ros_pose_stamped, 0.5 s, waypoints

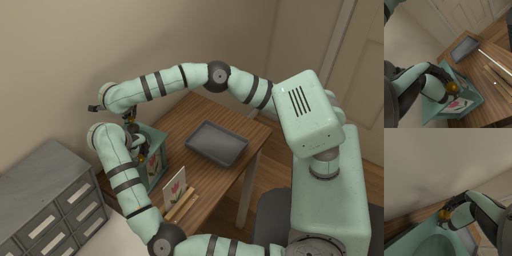R 664 -179 198, 0 0 -100, 5 -100 0, 22, tips 13 21 105, 20 55 106, 6 56 106. L 578 -33 197, 0 0 -100, 22 98 0, 23, tips 13 -21 104, 20 -56 105, 5 -56 105. Base. Camera 282 552 990, 16 -67 -72, -97 -23 0
right_pose: {position: {x: 0.6636, y: -0.1788, z: 0.1975}, orientation: {x: -1.000, y: -0.027, z: 0.002, w: 0.002}}
right_gripper: {position: 0.0222}
right_thumb: {thumb_x: 0.0128, thumb_y: 0.0211, thumb_z: 0.1050}
right_index: {index_x: 0.0202, index_y: 0.0554, index_z: 0.1061}
right_middle: {middle_x: 0.0056, middle_y: 0.0564, middle_z: 0.1062}
left_pose: {position: {x: 0.5777, y: -0.0326, z: 0.1972}, orientation: {x: -0.110, y: -0.994, z: 0.001, w: 0.000}}
left_gripper: {position: 0.0231}
left_thumb: {thumb_x: 0.0129, thumb_y: -0.0207, thumb_z: 0.1043}
left_index: {index_x: 0.0199, index_y: -0.0563, index_z: 0.1051}
left_middle: {middle_x: 0.0052, middle_y: -0.0564, middle_z: 0.1054}
base: {forward: 0.0000, left: 0.0000, turn_left: 0.000}

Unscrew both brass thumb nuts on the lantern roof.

right_pose: {position: {x: 0.6633, y: -0.1783, z: 0.1975}, orientation: {x: -0.962, y: -0.274, z: 0.000, w: 0.002}}
right_gripper: {position: 0.0049}
right_thumb: {thumb_x: 0.0138, thumb_y: 0.0353, thumb_z: 0.1009}
right_index: {index_x: 0.0193, index_y: 0.0462, index_z: 0.1039}
right_middle: {middle_x: 0.0046, middle_y: 0.0472, middle_z: 0.1031}
left_pose: {position: {x: 0.5773, y: -0.0317, z: 0.1973}, orientation: {x: 0.141, y: -0.990, z: -0.001, w: -0.002}}
left_gripper: {position: 0.0052}
left_thumb: {thumb_x: 0.0139, thumb_y: -0.0342, thumb_z: 0.1004}
left_index: {index_x: 0.0189, index_y: -0.0491, index_z: 0.1032}
left_middle: {middle_x: 0.0052, middle_y: -0.0490, middle_z: 0.1025}
base: {forward: 0.0001, left: 0.0002, turn_left: 0.000}
